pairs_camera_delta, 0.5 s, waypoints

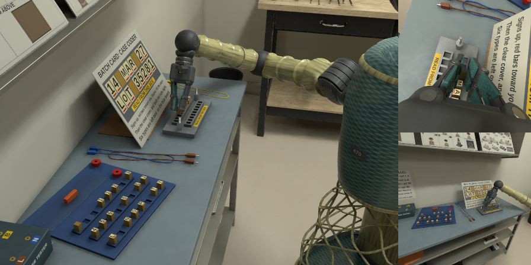R -75 -95 1794, -14 99 1, -97 -14 21, 15. Base. Camera 939, 1 -85 -52

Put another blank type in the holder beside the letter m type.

position x=+0 y=+1 z=+2 rotation rx=-0.1 ry=+0.1 rz=+0.0 grip=-7 | base forward=+0 left=+0 turn_left=+0.0
